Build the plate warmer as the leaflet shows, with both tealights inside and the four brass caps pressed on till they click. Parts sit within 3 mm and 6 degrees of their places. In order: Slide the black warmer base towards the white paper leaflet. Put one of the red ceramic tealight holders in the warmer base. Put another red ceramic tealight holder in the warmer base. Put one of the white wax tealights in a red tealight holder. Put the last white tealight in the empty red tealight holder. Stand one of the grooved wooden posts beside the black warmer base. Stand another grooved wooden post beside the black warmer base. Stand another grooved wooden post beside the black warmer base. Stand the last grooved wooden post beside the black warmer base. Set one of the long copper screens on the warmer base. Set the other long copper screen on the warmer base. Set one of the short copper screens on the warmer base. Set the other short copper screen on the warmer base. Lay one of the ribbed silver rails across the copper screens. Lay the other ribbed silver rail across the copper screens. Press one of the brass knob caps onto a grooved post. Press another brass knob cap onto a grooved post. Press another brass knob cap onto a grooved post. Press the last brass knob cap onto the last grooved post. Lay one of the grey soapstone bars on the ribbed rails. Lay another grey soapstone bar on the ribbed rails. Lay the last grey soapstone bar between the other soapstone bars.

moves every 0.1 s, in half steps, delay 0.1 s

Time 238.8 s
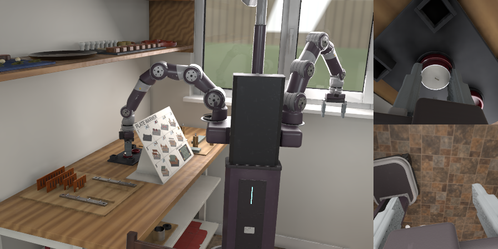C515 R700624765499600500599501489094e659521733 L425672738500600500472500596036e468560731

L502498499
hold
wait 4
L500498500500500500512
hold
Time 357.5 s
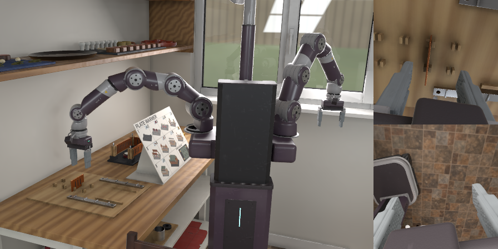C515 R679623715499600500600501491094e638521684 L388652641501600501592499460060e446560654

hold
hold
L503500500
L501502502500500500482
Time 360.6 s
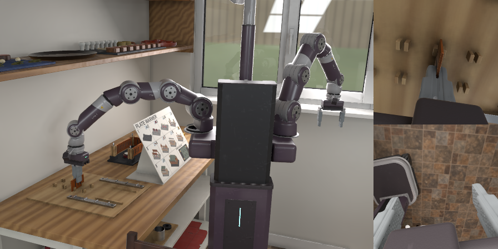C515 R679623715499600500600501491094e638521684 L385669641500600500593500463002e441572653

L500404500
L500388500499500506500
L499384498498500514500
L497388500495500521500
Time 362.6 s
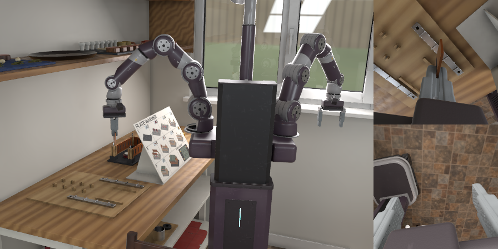C515 R679624716499600500600501491094e637521684 L421624666501600494596501528002e476525671

L526512590499462498500
L517514591500460497500
L510514592500460497500
L500512589499462496500
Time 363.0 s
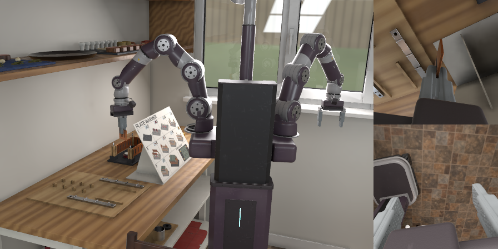C515 R679624716499600500600501491094e637521684 L428627684504600492585501553002e477526679

L492512585499464498500
L489518570499470498500
L488526555502478499500
L489536553502478499500
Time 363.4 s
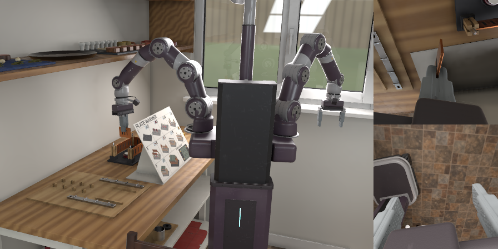C515 R679624716499600500600501491094e638521684 L427630703509599491566501575002e472530687

L485542558502474499500
L484536556499476498500
L482524550499478498500
L482514547502478499500
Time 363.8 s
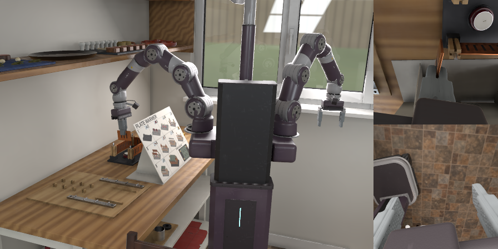C515 R679624716499600500600501491094e638521684 L424638714512599493553500585002e465537694

L498500501500500500500
hold
hold
hold
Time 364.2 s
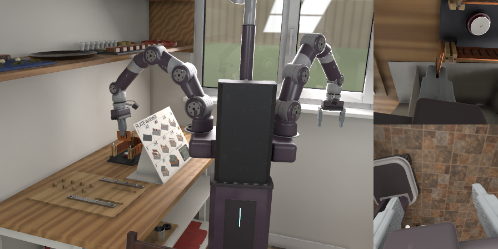C515 R679624716499600500600501491094e638521684 L424638715512599492552500585002e465538695

hold
L500506500499482498500
L500514503500468497500
L496522508500474497500
L491522511
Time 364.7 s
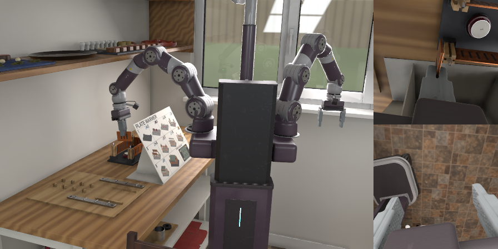C515 R679624716499600500600501491094e638521684 L424639715513599493545501589002e464539695

L497500500500500500500
hold
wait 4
L493500500 B500499500
L488500504 B499496500
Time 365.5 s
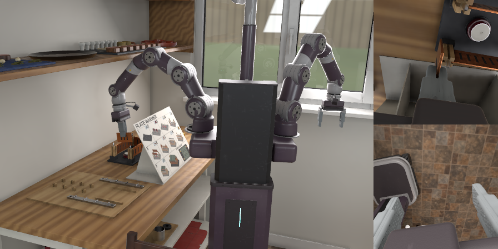C515 R679624716499600500600501491094e638521684 L424640716514599494539500592002e463540696

L482500506 B498493500
L480500507 B497490500
L481496504 B497489500
Re500502500 L484496505e483504507 B497488500
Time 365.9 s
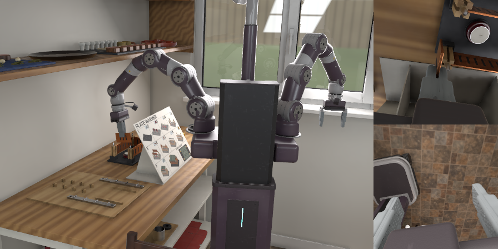C515 R681623715499600499600501491094e640521683 L423641716514599494539500592002e464542695

Re500504500 L482496506e481498509 B497490500
L486500505e487502507 B498492500
L490500503e495504504 B499495500
Le498502501
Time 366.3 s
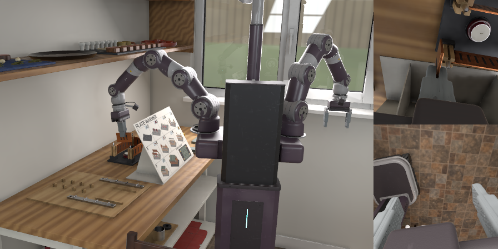C515 R686624713499600500600501491094e644522681 L424640716514599494539500592002e465542695

hold
hold
hold
hold
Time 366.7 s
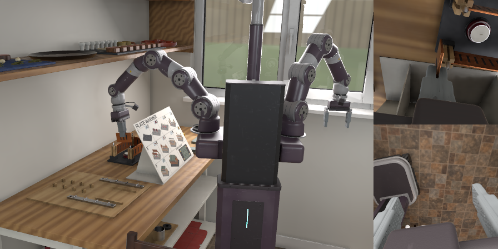C515 R686624713499600500600501491094e644522681 L424640716514599494539500592002e465543695

L500504503502498503500
L496512508503498508500
L493516517
L489512525
L488506528
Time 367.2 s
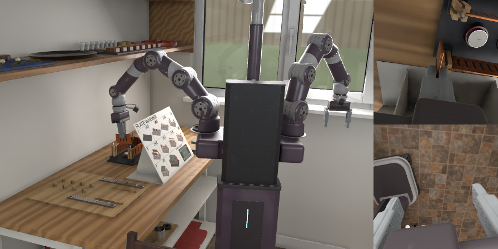C515 R686624713499600500600501491094e644522681 L423643718511599495538500592002e465544696

L489500525
L491498519
L495498511
L499498506
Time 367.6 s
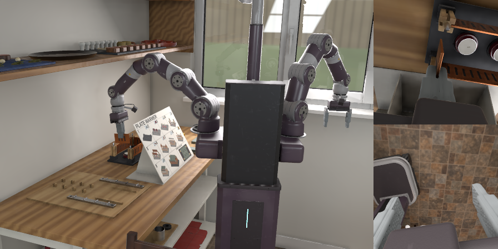C515 R686624713499600500600501491094e644522681 L420644723511599495538500592002e463547699

L501498502501500502500
hold
hold
hold
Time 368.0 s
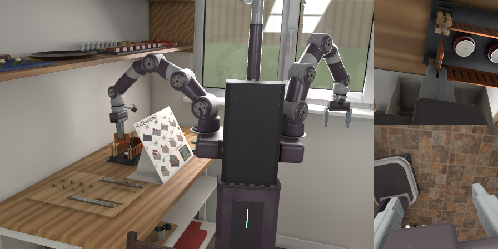C515 R686624713499600500600501491094e644522681 L420644724510599495538500592002e463548699

hold
L500498497
hold
hold
L500496497
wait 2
L502500499
L502506499
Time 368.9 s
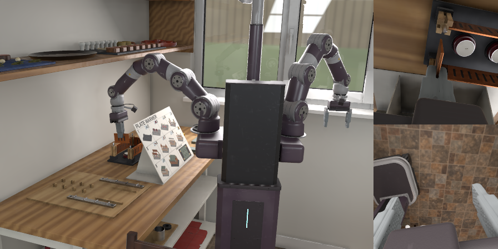C515 R686624713499600500600501491094e644522681 L420644724510599495538500592002e463547699

L503510500
L501510502
L500510500
L500510500
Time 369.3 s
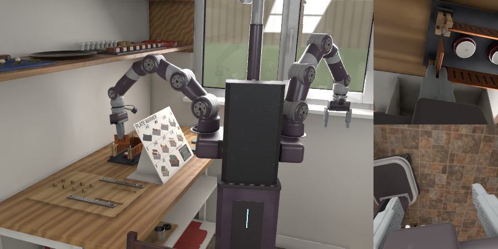C515 R686624713499600500600501491094e644522681 L420646724510599495538500592002e463549700

L502510499
L502508499
L502508499
L500506500
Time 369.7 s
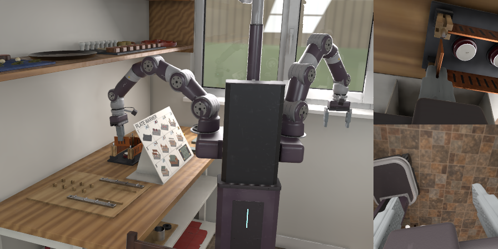C515 R686624713499600500600501491094e644522681 L420648724510599495538500592002e462550700

L497504500
L499504498504498505500
L503506498504498509500
L506504498507500513500
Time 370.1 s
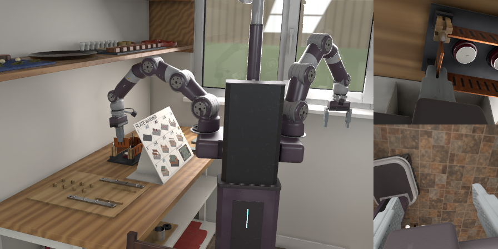C515 R686624713499600500600501491094e644522681 L419650725509599496538500593002e462551700

L506506498505502511500
L503508498503500508500
L503508498501500504500
L503508498502500503500
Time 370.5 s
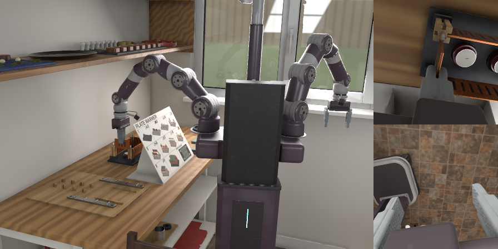C515 R686624713499600500600501491094e644522681 L420652724502600499538500593002e463548700

L503508498
L500510497
L502510499
L502510499
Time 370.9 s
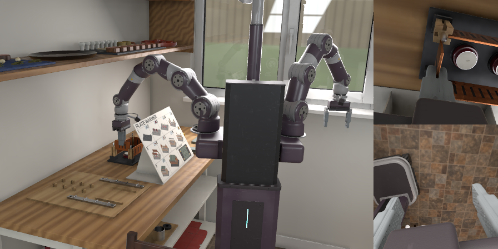C515 R686624713499600500600501491094e644522681 L420654724500600500538499593002e463549700

L502510499
L502510499
L502510499
L502510499
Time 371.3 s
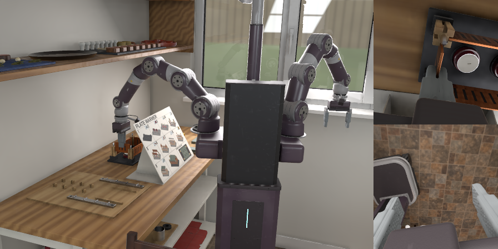C515 R686624713499600500600501491094e644522681 L420657724500600500538499593002e462551700

L500510497
L500508497
L502508499
L502510499
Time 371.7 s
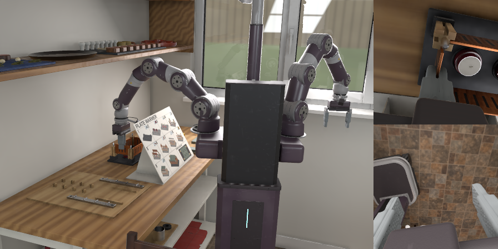C515 R686624713499600500600501491094e644522681 L420659724501600500538499593002e462552700

L502510499
L503510498
L503506498
L503502498
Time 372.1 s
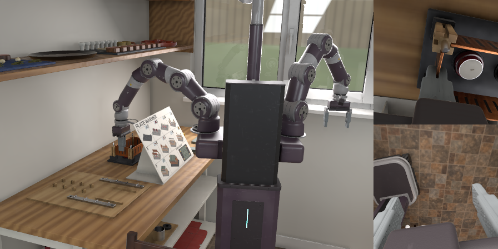C515 R686624713499600500600501491094e644522681 L420662724500600501538499593002e461554701

hold
hold
L503498498500500500514
hold
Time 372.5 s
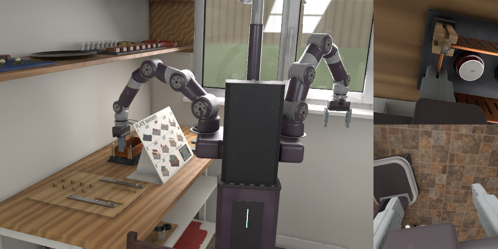C515 R686624713499600500600501491094e644522681 L420662724500600501538499593002e461554701

hold
hold
hold
hold
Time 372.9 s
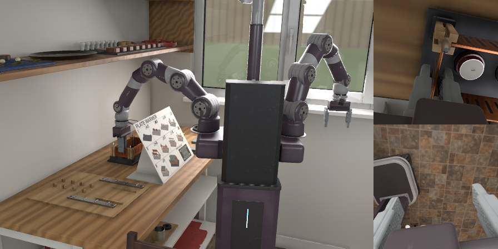C515 R686624713499600500600501491094e644522681 L420662724500600500538499593016e461554701

hold
hold
L502482499
L500464500
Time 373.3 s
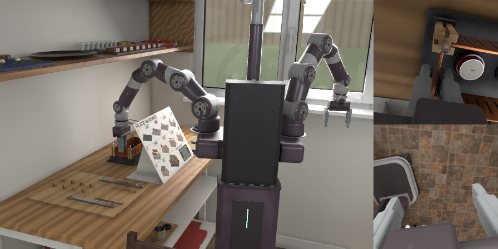C515 R686624713499600500600501491094e644522681 L420662724500600500538499593016e461554701

L500446503500504500500
L499440508500510500521
L496450518500520500500
L493466525500528500532
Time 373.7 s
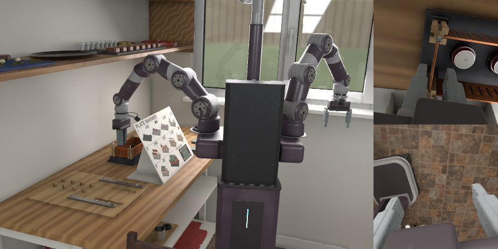C515 R686624713499600500600501491094e644522681 L420651726500600501542499591037e464548700

L491482529499532498500
L491492531499532498500
L491494531500532500500
L493496525501528502500
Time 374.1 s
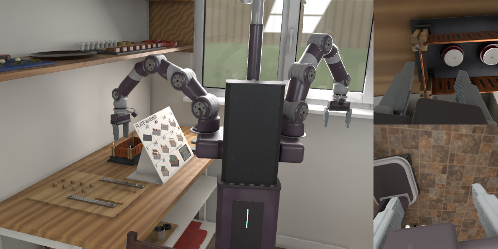C515 R686624713499600500600501491094e644522681 L418648732501600500562500579056e464549702

L498496514501518502500
hold
L500496500
hold
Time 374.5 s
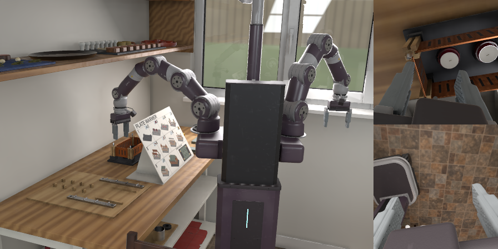C515 R686624713499600500600501491094e644522681 L417648735500600500570500571056e464550704

hold
B500499506
B500499516
B499498529
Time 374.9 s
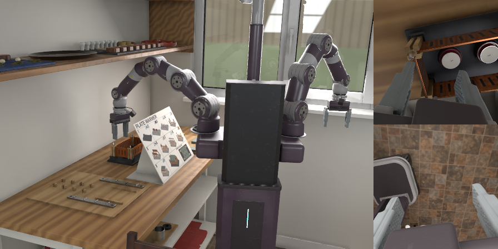C515 R686624714499600500600501491094e644522682 L417648734500600500570500572056e464550704

B499497540
B499496550
B499496559
B498495567
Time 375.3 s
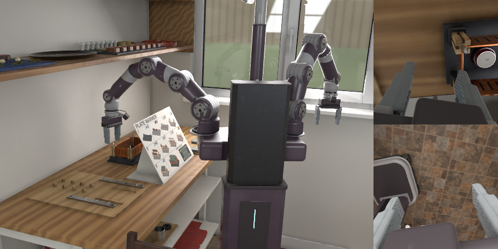C515 R677624728499600499600501504094e641522689 L408648714500600500560500580056e460550692

B498495574
B498495578
B498494581
B498494581
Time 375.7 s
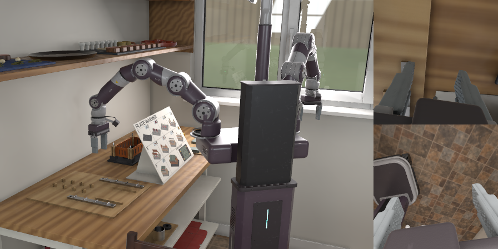C515 R660624749499600499597501526094e633522703 L400648677500600500541500591056e455550667

B498494580
B499494577
B499495573
B499496566
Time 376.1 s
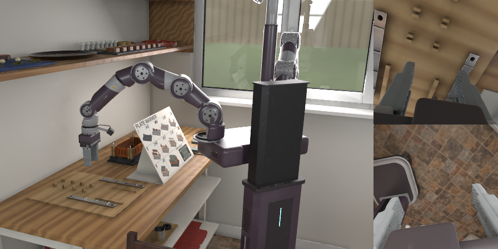C515 R637624767500600499588501547094e621522716 L401648637500600501519500598056e456550640

B498496558
B498496548
B499497537
B500498525
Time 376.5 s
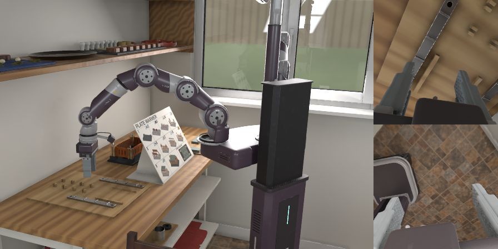C515 R619624776500600499580501560094e611522723 L406648610500600501503499600056e461550621

B500499513
hold
hold
hold
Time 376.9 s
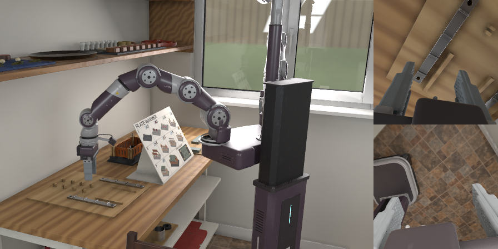C515 R615624777500600499578501563094e608522725 L408648605500600500500500600056e463550615

L500500500500502500500
L491508505500512500500
L482518511500524500500
L478524515500530500500
L476526515500532500500
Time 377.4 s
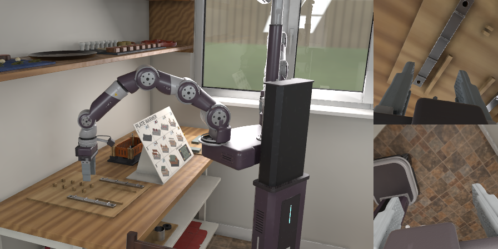C515 R615624777500600499578501563094e608522725 L406650606500600500509500600056e461553616

L476532515500532500500
L476534515500530502500
L482534510500522502500
L491528507500514502500
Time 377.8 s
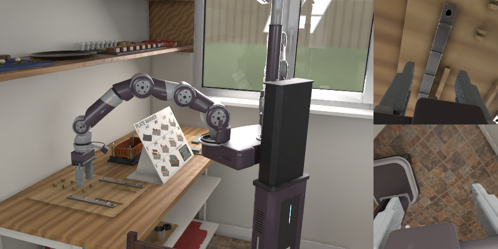C515 R615624777500600499578501563094e608522725 L400656609501600500531499595056e457561618

L498516502
hold
hold
L502496500
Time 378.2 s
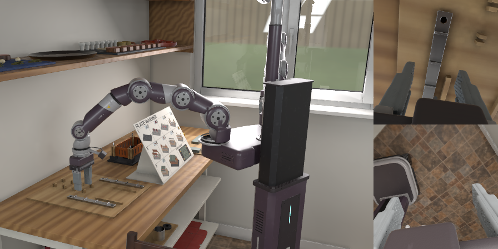C515 R615624777500600499578501563094e608522725 L399661610500600500537500593056e455565618

L502500500500500500486
L502516500
L502534500
L502550498500500500497
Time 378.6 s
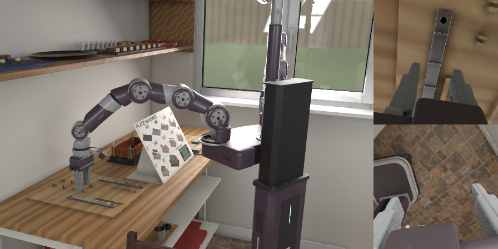C515 R615624777500600499578501563094e608522725 L399662610500600500537500593042e455566618

L502554498
L502546498
L504532501
L502516500
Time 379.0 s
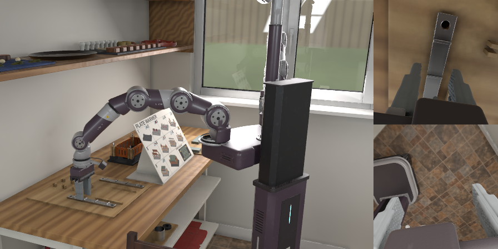C515 R615624777500600499578501563094e608522725 L399672610501600500537500593039e453574618

hold
hold
hold
hold
L502498500500500502474
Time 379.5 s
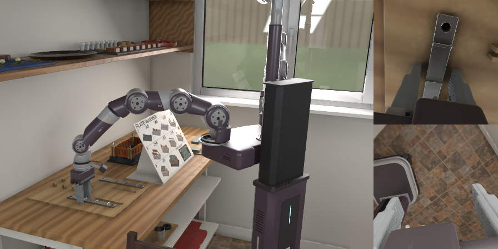C515 R615624777500600499578501563094e608522725 L399675610500600500537500593039e453575618

hold
hold
hold
L502496498
hold
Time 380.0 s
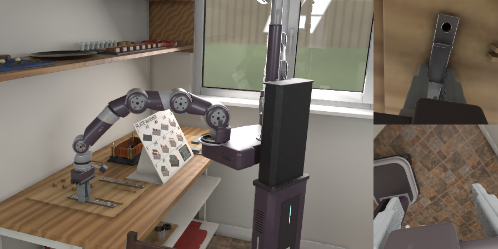C515 R615624777500600499578501563094e608522725 L399675610500600500537500593022e453575618

hold
hold
hold
L502482502
L505466505500506500500
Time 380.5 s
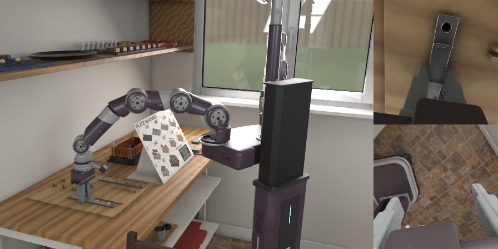C515 R615624777500600499578501563094e608522725 L399675610499600500537500593022e453575618

L513446520500522498500
L523430536500540498500
L529422549500554500500
L534424556500562498500
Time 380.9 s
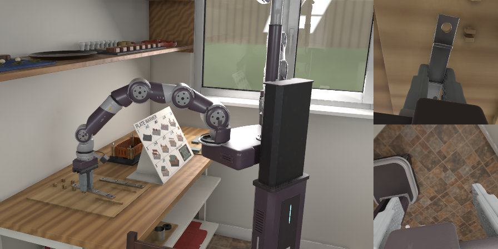C515 R615624777500600499578501563094e608522725 L401663615499600500555501584022e455565620

L536428558498566498500
L534432556500564498500
L529444547500554498500
L523458534500540498500
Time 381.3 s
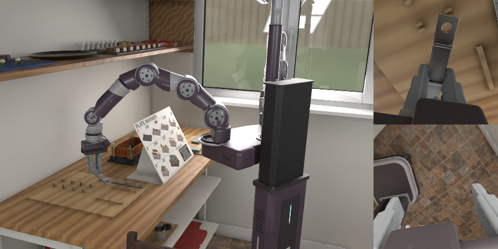C515 R615624777500600499578501563094e608522725 L408650627499600500586501551022e462551627

L513476518500524498500
L505490505
hold
hold
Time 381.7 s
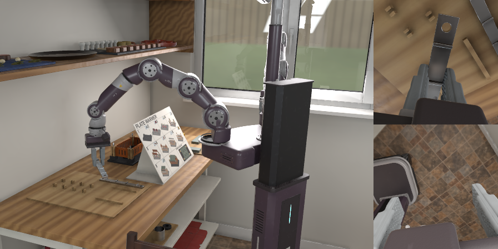C515 R615624777500600499578501563094e608522725 L410646630500600500592500538022e465546630

hold
hold
B502499497
B506497487
B512493472
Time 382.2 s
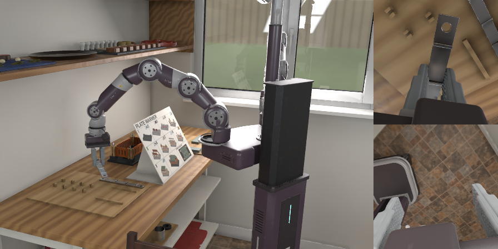C515 R615624777500600499578501563094e608522726 L410646631500600500592500538022e465546630

B518489457
B524485445
L504496506498500500500 B528482435
B530480427
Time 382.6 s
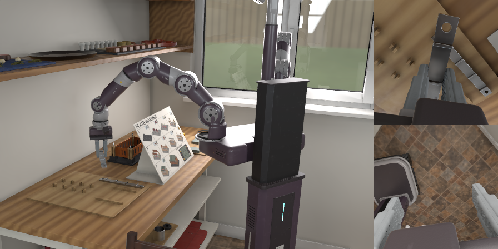C515 R631623780500600499586501551094e615522729 L408646663500600500597500525022e462546651

L502498500 B531479424
B531479425
B530481429
B527483436
